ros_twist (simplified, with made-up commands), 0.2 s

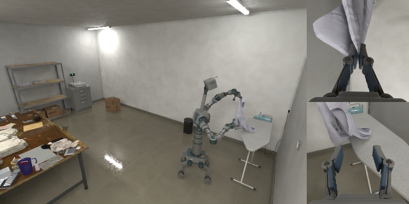R 506 -157 1117, 63 76 -17, 77 -64 -1, 58. L 567 133 1434, 62 54 -57, -65 76 1, 2. Base. Camera -82 -2448 2205, -26 90 -34, 96 27 0

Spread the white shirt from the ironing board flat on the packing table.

right_twist: {linear: {x: 0.000, y: 0.000, z: 0.000}, angular: {x: 0.00, y: 0.00, z: 0.00}}
right_gripper: {position: 0.058}
left_twist: {linear: {x: 0.000, y: 0.000, z: 0.000}, angular: {x: 0.00, y: 0.00, z: 0.00}}
left_gripper: {position: 0.002}
cmd_vel: {linear: {x: -0.297, y: 0.055}, angular: {z: -0.35}}
